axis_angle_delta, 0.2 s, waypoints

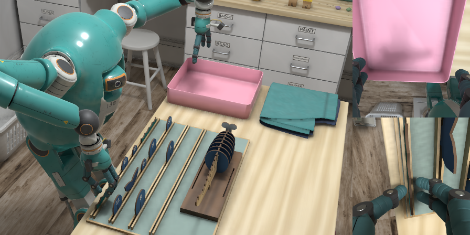R 303 -420 54, 16 2 -99, 99 0 16, 13, tips 0 -15 145, 12 15 147, -12 15 146. L 373 287 189, 1 0 -100, 0 -100 0, 126, tips 0 75 145, 12 -74 147, -12 -74 147. Base. Camera 830 -1384 1062, -25 78 -57, 94 33 4

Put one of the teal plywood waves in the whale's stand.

right position: 0.0 0.0 -1.0; rotation: 0.44 -0.16 0.89 1.1; gripper: 0.7; thumb: 0.0 0.4 0.0; index: 0.0 -0.4 0.0; middle: 0.0 -0.4 0.0
left position: -0.1 0.0 0.0; rotation: -0.25 0.93 0.28 0.3
base: 0.0 0.0 0.0
